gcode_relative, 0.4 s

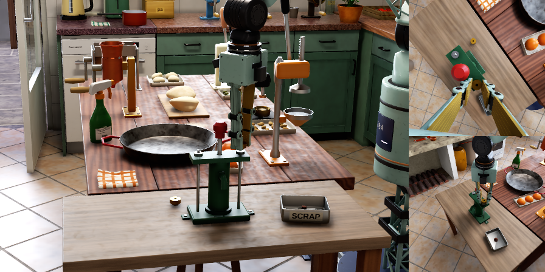R 763 434 983, 0 0 -100, -70 -72 0, 30. Camera 1190 2127 1562, -18 -93 -31, -98 18 1

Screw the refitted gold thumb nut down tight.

G91 G1 X0.1 Y0.1 Z-0.3 A0.1 B0.0 C13.8 S40.5
